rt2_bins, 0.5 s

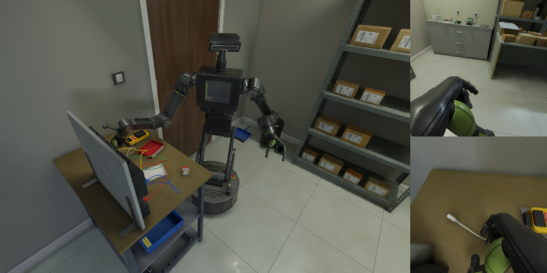R 485 -576 67, 59 -6 -80, -59 -70 -39, 26, tips 17 18 107, 16 76 108, 6 44 74, -10 40 67, -21 39 59. L 352 396 139, 66 -7 -75, -11 -99 0, 54, tips 15 0 125, 15 -94 126, 7 -44 74, -10 -40 66, -21 -39 59. Base. Camera 1267 158 909, -79 -15 -60, -21 98 3

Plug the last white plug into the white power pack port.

0 99 67 107 82 152 113 185 128 128 128 128 128 128 128 128 128 128 128 128 128 128 128 128 128 128 128 128 128 111 128 128 128 128 128 128 128 128 128 128 128 128 128 128 128 128 128 128
